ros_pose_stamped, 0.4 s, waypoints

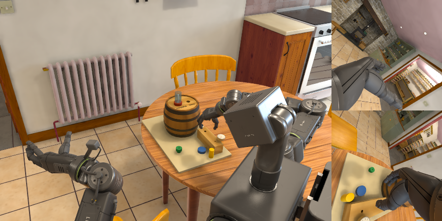R 434 -433 168, 10 -25 -96, 92 38 0, 47, tips 13 9 104, 20 69 106, 5 69 105, -8 34 55, -18 33 50. L 538 264 475, 88 -47 11, -47 -88 3, 81, tips 13 10 103, 18 -89 104, 3 -89 105, -11 -90 102, -24 -88 86. Base. Camera -69 580 949, 50 -68 -53, -80 -59 0
right_pose: {position: {x: 0.4338, y: -0.4330, z: 0.1677}, orientation: {x: 0.551, y: 0.823, z: -0.075, w: 0.111}}
right_gripper: {position: 0.0473}
right_thumb: {thumb_x: 0.0132, thumb_y: 0.0094, thumb_z: 0.1044}
right_index: {index_x: 0.0200, index_y: 0.0691, index_z: 0.1055}
right_middle: {middle_x: 0.0053, middle_y: 0.0695, middle_z: 0.1054}
right_ring: {ring_x: -0.0080, ring_y: 0.0339, ring_z: 0.0553}
right_little: {little_x: -0.0177, little_y: 0.0331, little_z: 0.0501}
left_pose: {position: {x: 0.5376, y: 0.2643, z: 0.4747}, orientation: {x: 0.651, y: -0.151, z: 0.718, w: 0.193}}
left_gripper: {position: 0.0806}
left_thumb: {thumb_x: 0.0126, thumb_y: 0.0103, thumb_z: 0.1033}
left_index: {index_x: 0.0178, index_y: -0.0890, index_z: 0.1043}
left_middle: {middle_x: 0.0033, middle_y: -0.0895, middle_z: 0.1053}
left_ring: {ring_x: -0.0106, ring_y: -0.0901, ring_z: 0.1021}
left_little: {little_x: -0.0236, little_y: -0.0879, little_z: 0.0857}
base: {forward: 0.0000, left: 0.0000, turn_left: 0.000}

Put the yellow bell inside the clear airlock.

right_pose: {position: {x: 0.3961, y: -0.4189, z: 0.1023}, orientation: {x: 0.561, y: 0.818, z: -0.073, w: 0.105}}
right_thumb: {thumb_x: 0.0130, thumb_y: 0.0094, thumb_z: 0.1044}
right_middle: {middle_x: 0.0050, middle_y: 0.0692, middle_z: 0.1059}
right_ring: {ring_x: -0.0081, ring_y: 0.0345, ring_z: 0.0547}
right_little: {little_x: -0.0176, little_y: 0.0331, little_z: 0.0502}
left_pose: {position: {x: 0.5375, y: 0.2645, z: 0.4744}, orientation: {x: 0.651, y: -0.151, z: 0.719, w: 0.193}}
base: {forward: 0.0000, left: -0.0001, turn_left: 0.000}
